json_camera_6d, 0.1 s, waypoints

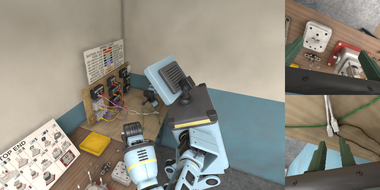R 131 129 1359, 37 67 64, -45 -47 76, 25. L -49 326 696, -4 86 52, -19 50 -84, 110. Base. Camera 870, 4 -85 -52
{"right": {"position": [0.131, 0.129, 1.359], "rotation": [-0.810, 0.573, -0.128, -0.453, -0.472, 0.756], "gripper": 0.025}, "left": {"position": [-0.049, 0.326, 0.696], "rotation": [0.980, 0.132, -0.147, -0.194, 0.501, -0.843], "gripper": 0.110}, "base": [0.000, 0.000, 0.000]}

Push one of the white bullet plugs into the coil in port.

{"right": {"position": [0.156, 0.140, 1.371], "rotation": [-0.837, 0.540, -0.091, -0.397, -0.485, 0.779], "gripper": 0.023}, "left": {"position": [-0.048, 0.326, 0.696], "rotation": [0.979, 0.135, -0.154, -0.201, 0.502, -0.841], "gripper": 0.110}, "base": [0.000, 0.000, 0.000]}
